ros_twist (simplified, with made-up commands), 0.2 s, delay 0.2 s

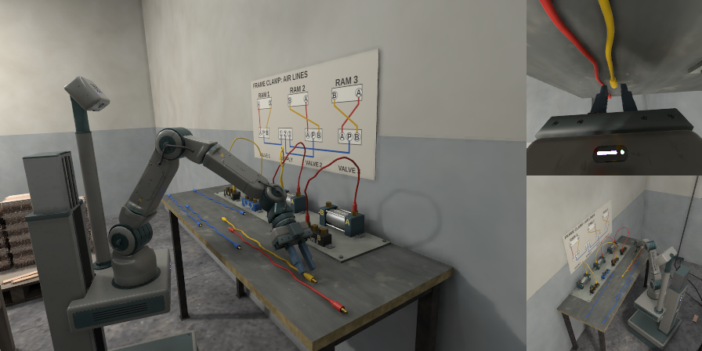R 543 -417 31, 16 -70 -70, 97 24 -1, 23. Base. Camera 242 -1088 429, 27 94 -20, 96 -29 -4

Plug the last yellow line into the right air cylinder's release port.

twist: {linear: {x: 0.000, y: -0.005, z: -0.025}, angular: {x: 0.00, y: 0.00, z: 0.00}}
gripper: {position: 0.023}
cmd_vel: {linear: {x: 0.000, y: 0.000}, angular: {z: 0.00}}
